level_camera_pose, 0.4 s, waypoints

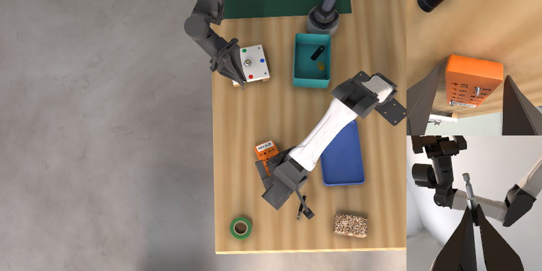R 16 1427 702, 69 16 -71, 71 5 70, 9. L 123 1608 465, -19 88 45, -92 0 -38, 75. Camera 1627, -6 93 36, 100 7 0
R504857425569516429571505570009 L531902366481588545408500462075

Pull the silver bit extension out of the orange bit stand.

R504857425569516429571505570000 L515902362497599512401499484075
